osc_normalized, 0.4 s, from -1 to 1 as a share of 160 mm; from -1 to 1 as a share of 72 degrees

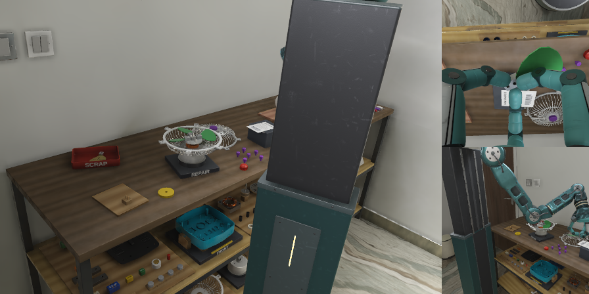R 473 174 1024, 0 0 -100, -59 81 0, 12, tips 0 -16 136, 10 5 133, -14 8 136. Base. Camera -948 -107 1530, 83 35 -44, 42 -90 7

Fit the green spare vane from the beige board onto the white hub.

[-0.004, 0.008, 0.005, 0.000, 0.000, 0.000, 1.00, 0.000, 0.000, 0.000, 0.000, 0.000, 0.000, 0.000, 0.000, 0.000, 0.000, 0.000, 0.089]
